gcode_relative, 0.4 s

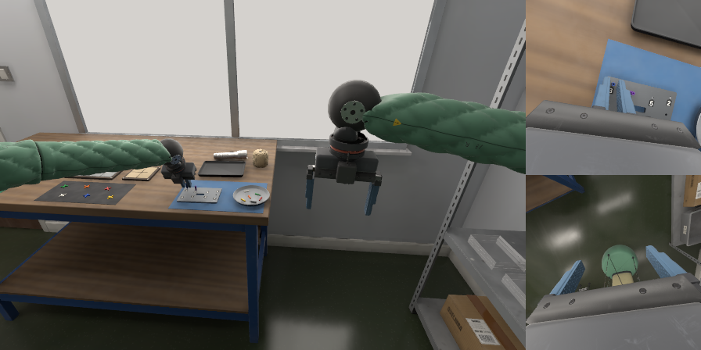R 640 -49 230, 0 0 -100, 0 -100 0, 110. L 978 482 30, 49 7 -87, 14 -99 0, 13. Camera 154 20 552, 87 17 -47, 19 -98 0

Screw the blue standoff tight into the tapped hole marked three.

T2 G91 G1 X1.5 Y-1.5 Z0.2 A-0.1 B-0.1 C40.4 S13.2
